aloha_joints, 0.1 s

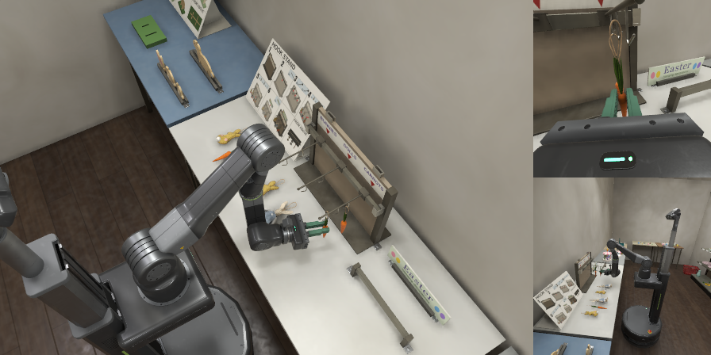R joints -6 71 108 23 -81 -1, 601 -85 119, 95 -28 -14, -28 -96 0, 15. Torso joints 505. Base. Camera 141 -625 1456, 24 51 -83, 87 -49 -4
[-0.111, 1.240, 1.881, 0.395, -1.414, -0.011, 0.14, 0.505, 0.000, 0.000, 0.000]

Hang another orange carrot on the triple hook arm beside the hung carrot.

[-0.085, 1.238, 1.871, 0.368, -1.400, -0.015, 0.12, 0.505, 0.000, 0.000, 0.000]
